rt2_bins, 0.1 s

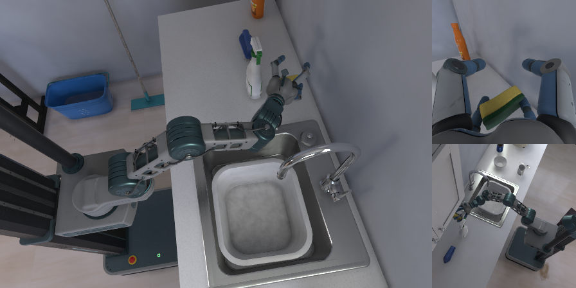R 833 287 1071, 57 79 -22, 48 -53 -69, 104, tips 0 -62 158, 62 0 158, 0 61 157, -61 0 158. Camera 535 -327 1845, -2 45 -90, 98 -15 -9

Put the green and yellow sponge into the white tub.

0 122 113 128 121 134 121 95 128 128 128 128 128 128 128 128 128 128 128 128
